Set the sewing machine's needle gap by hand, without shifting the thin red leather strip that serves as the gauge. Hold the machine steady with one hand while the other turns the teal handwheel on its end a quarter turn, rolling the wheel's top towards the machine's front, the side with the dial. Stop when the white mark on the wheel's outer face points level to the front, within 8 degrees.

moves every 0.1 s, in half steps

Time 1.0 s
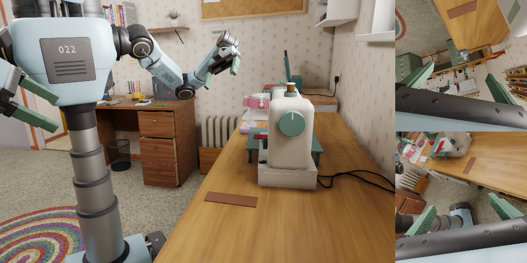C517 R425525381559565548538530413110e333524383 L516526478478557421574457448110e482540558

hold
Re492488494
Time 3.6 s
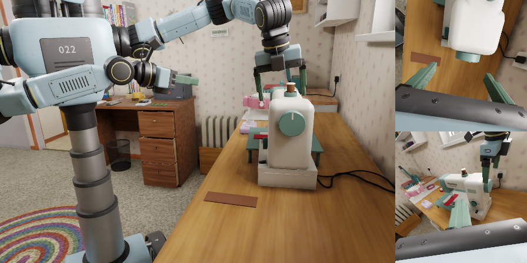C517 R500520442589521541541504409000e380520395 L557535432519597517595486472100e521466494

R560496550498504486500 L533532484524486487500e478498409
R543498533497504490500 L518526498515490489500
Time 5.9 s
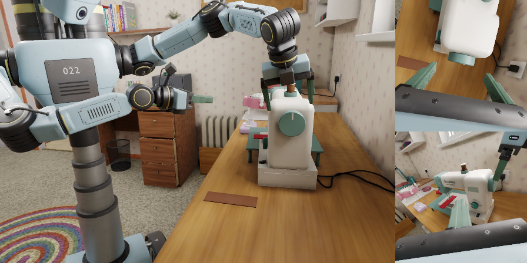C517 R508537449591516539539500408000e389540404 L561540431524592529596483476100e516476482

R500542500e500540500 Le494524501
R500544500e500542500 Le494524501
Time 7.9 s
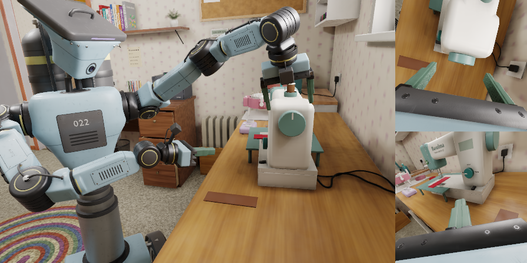C517 R508578449591516539539500408000e389581404 L561540431524593529596483476100e507506475

R500516500e500516500 Le495514494
R500514500e500512500 L500502500
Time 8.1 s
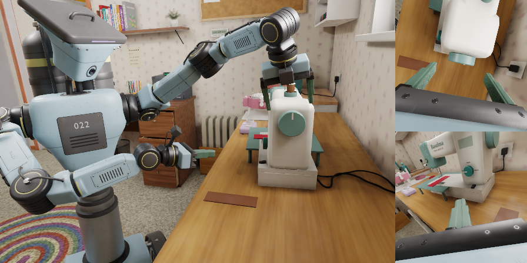C517 R508580449591516539539500408000e389583404 L561540431524593529596483476100e506507474

R500510500e500508500
Re500506500
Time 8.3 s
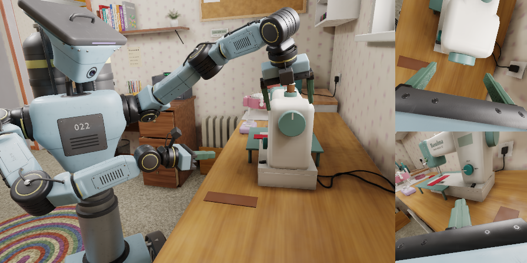C517 R508581449591516539539500408000e389584404 L561540431524593529596483476100e506508474

R500502500
hold
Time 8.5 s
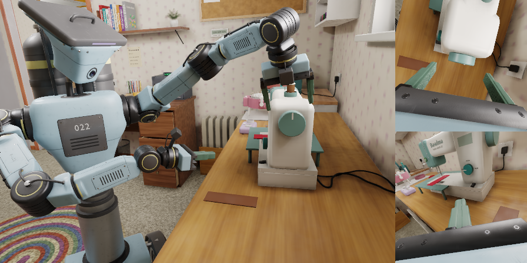C517 R508581449591516539539500408000e389585404 L561540431524593529596483476100e506509474

hold
L503516502500498500496
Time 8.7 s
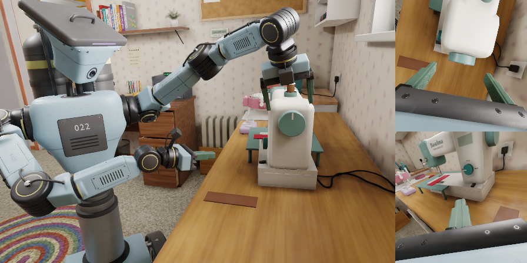C517 R508581449591516539539500408000e389584404 L561540431524593529596483476100e506509474

L508534506
L514552512
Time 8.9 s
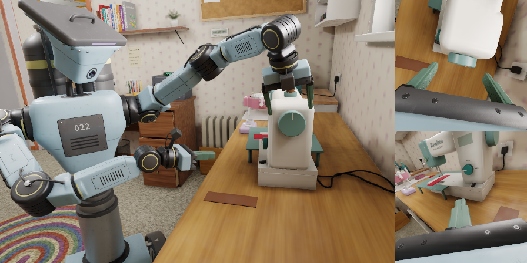C517 R508581449591516539539500408000e389585404 L562544432524592530596483477096e507509475

L516558516
L514554515
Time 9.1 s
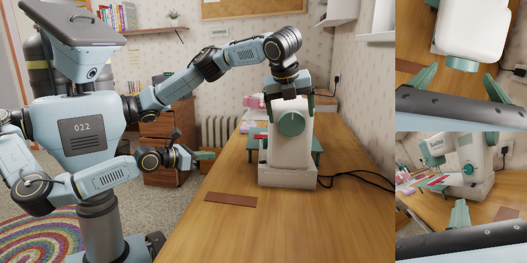C517 R508581449591516539539500408000e389585404 L564550434524592530596483477096e510511479

L511546512
L508532510
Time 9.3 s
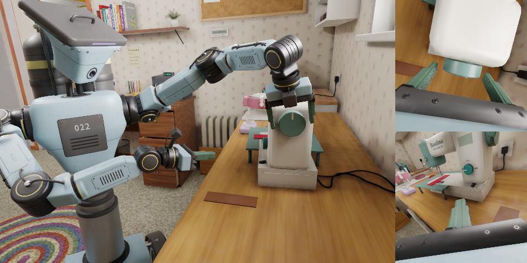C517 R508581449591516539539500408000e389585404 L565556435524592530596483477096e511512481

L504520508
L503510502
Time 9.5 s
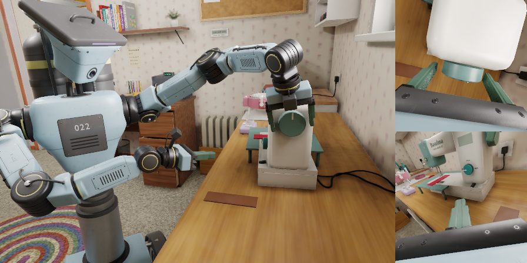C517 R508581449591516539539500408000e389585404 L565558436524593530596483477096e512513482

hold
L500500500
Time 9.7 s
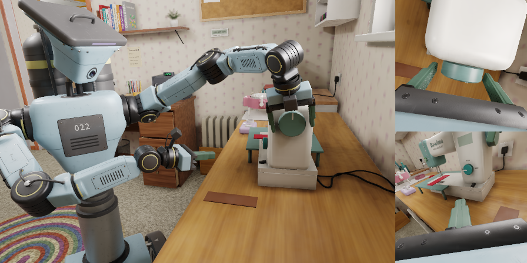C517 R508581449591516539539500408000e389585404 L566558436524593530596483477096e512513482

L500500500498500499464
L500500500
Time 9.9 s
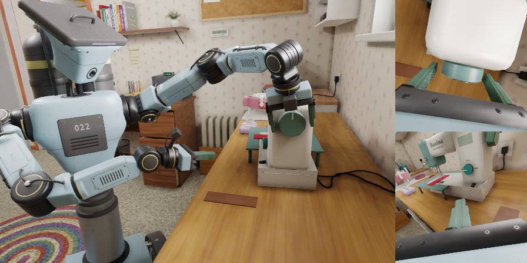C517 R508581449591516539539500408000e389585404 L566558436524593529596482477089e512513483

hold
hold
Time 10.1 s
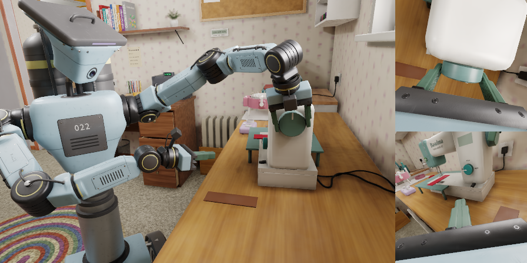C517 R508581449591516539539500408000e389585404 L566558436524593529596482477076e513513483

hold
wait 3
L482500505502502501500
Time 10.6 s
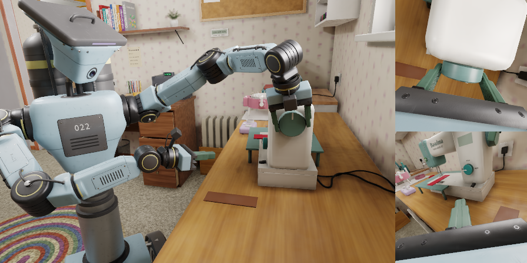C517 R508581449591516539539500408000e389585404 L566558436524593529596482477076e513513483

L464498509503508502500
L437498517504514505500
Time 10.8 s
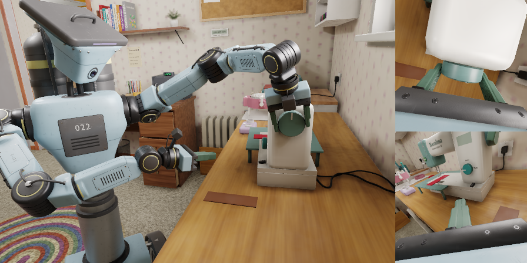C517 R509582448591516539539500408000e389585404 L564558436526592528595481476076e513512486

L416498526504520505500
L418498530502518501500
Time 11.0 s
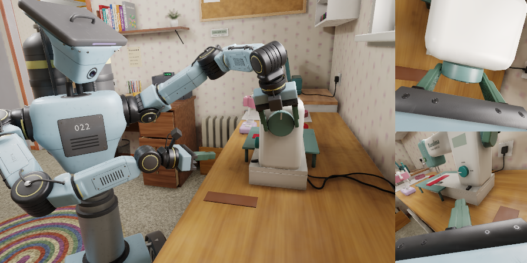C517 R508581449591516539539500408000e389585404 L556558438527592527593482467076e513510493

L431498530502516501500
L432498531500516503500
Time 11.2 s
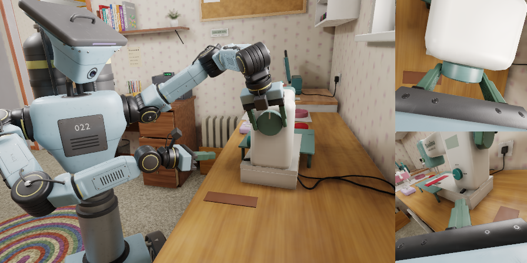C517 R509582448591516539539500408000e389585404 L549558441530592524590482460076e514509500

L433498533502516504500e493486551
L446498528502512504500e490484539
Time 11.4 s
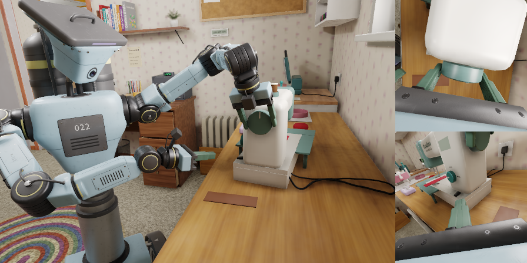C517 R508582448591516539539500408000e389584404 L543558444531592522587482454076e514508506

L460498519502508501500
L475498497
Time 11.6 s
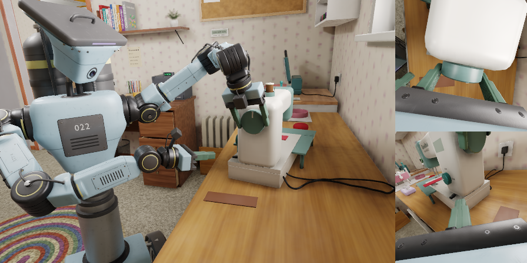C517 R508582449591516539539500408000e389584404 L539558446532592521585482450076e513508509

L484498474
L476498451
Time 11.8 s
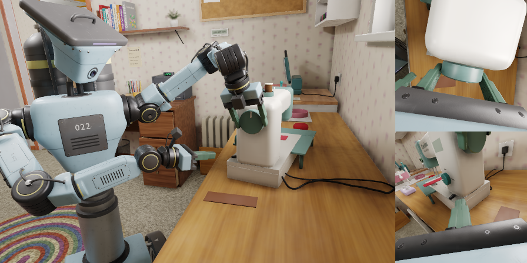C517 R509581449591516539539500408000e389585404 L538558446532592522585483450076e512507507

L464498433499500502500
L461498434
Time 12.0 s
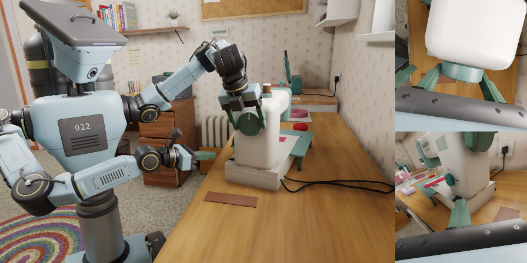C517 R508582449591516539539500408000e389585404 L536558441531592523586483451076e511504501

L467498445
L475498458e494496467
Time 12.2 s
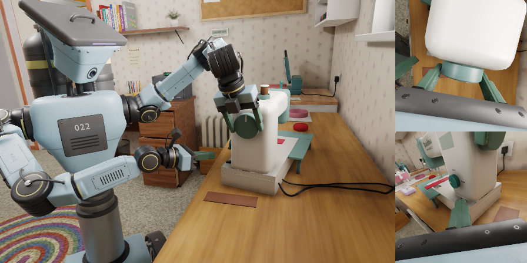C517 R508581449591516539539500408000e389585404 L532558435531592523585484451076e509503496

L480498466e499504477
hold
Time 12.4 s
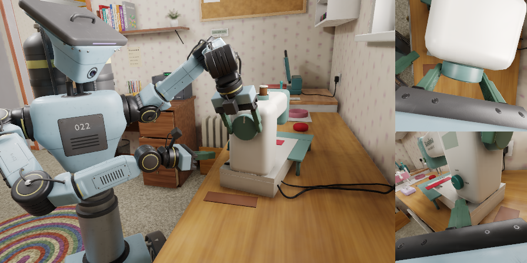C517 R508581449591516539539500408000e389584404 L531558432531592523585483450076e509503493

hold
hold
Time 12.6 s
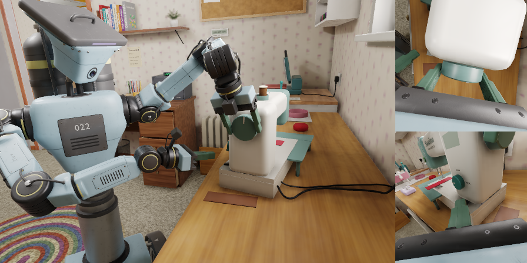C517 R508582449591516539539500408000e389585404 L530558432531592523585483450076e509504493

hold
L492498490
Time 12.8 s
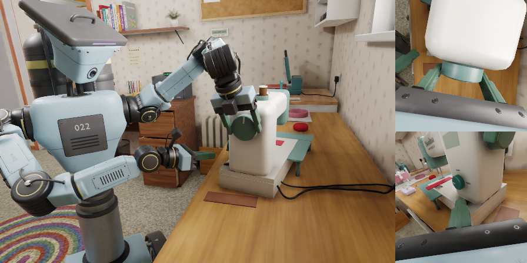C517 R508581449591516539539500408000e389585404 L530558432531592523585483450076e509504493

hold
hold
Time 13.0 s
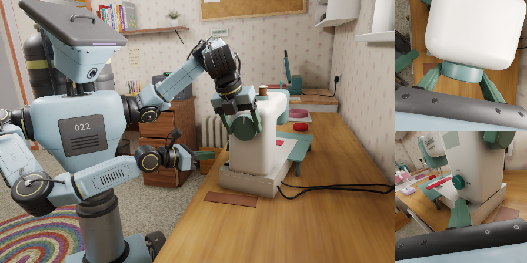C517 R508581449591516539539500408000e389585404 L530558432531592523585483450076e509504493

hold
hold
